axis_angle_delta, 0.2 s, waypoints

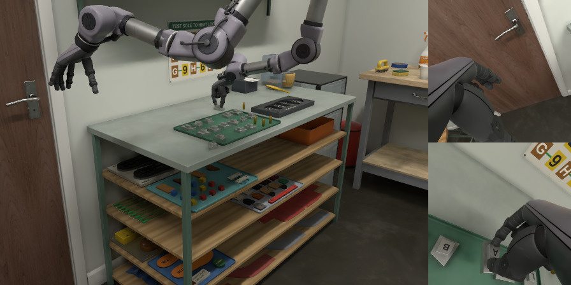R 480 -294 930, 0 0 -100, 88 -47 0, 8, tips 15 30 124, 22 61 126, 5 45 63, -12 43 56, -28 40 51. L 593 425 1133, 0 0 -100, -100 0 0, 96, tips 15 12 123, 26 -105 124, 5 -106 125, -16 -106 122, -40 -102 103. Base. Camera -269 1267 1389, 42 -84 -35, -89 -45 1

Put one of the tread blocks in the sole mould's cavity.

right position: 0.0 0.0 0.0; gripper: 0.0; thumb: 0.2 1.0 -0.2; index: -0.1 -0.9 -0.3; middle: 0.0 0.0 0.0; ring: 0.0 0.0 0.0; little: 0.0 0.0 0.0
left position: 0.0 0.0 0.0
base: 0.0 -0.1 0.1
